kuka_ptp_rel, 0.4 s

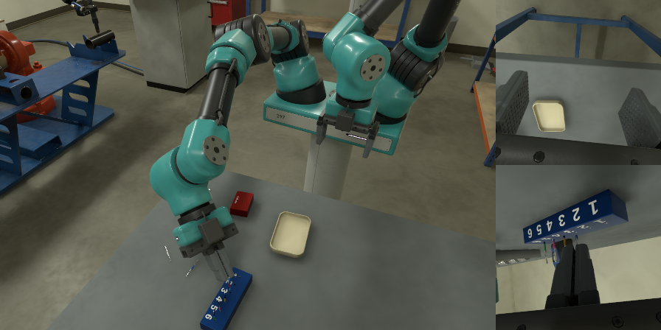R joints -14 72 40 25 44 -67, 879 52 58, 34 66 -67, -89 45 0, 1. L joints -21 25 122 -28 44 43, 511 142 138, 0 0 -100, 0 100 0, 94. Camera 1166 261 574, -69 -38 -62, -48 88 0

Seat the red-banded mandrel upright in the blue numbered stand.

R: PTP_REL {A1 0.18, A2 0.58, A3 -0.58, A4 0.12, A5 0.43, A6 0.12}
R: GRIP(0.0)
